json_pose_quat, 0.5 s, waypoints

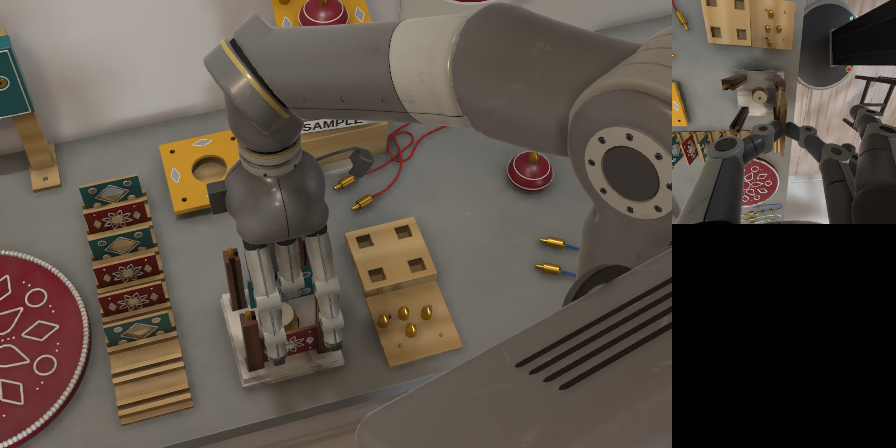R 430 103 1041, -11 3 -99, -97 23 12, 0, tips 0 -12 175, 30 95 176, 0 8 177, -30 96 175. Base. Camera -81 334 1931, 50 -29 -82, -49 -87 1
{"arm": {"position": [0.430, 0.103, 1.041], "rotation": [0.035, 0.618, -0.784, -0.047], "gripper": 0.000, "thumb": [0.000, -0.012, 0.175], "index": [0.030, 0.095, 0.176], "middle": [0.000, 0.008, 0.177], "ring": [-0.030, 0.096, 0.175]}, "base": [0.000, 0.000, 0.000]}

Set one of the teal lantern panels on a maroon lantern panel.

{"arm": {"position": [0.428, 0.097, 1.013], "rotation": [0.002, 0.623, -0.780, -0.060], "thumb": [0.000, 0.007, 0.165], "index": [0.030, 0.094, 0.177], "middle": [0.000, -0.022, 0.160], "ring": [-0.030, 0.095, 0.176]}}
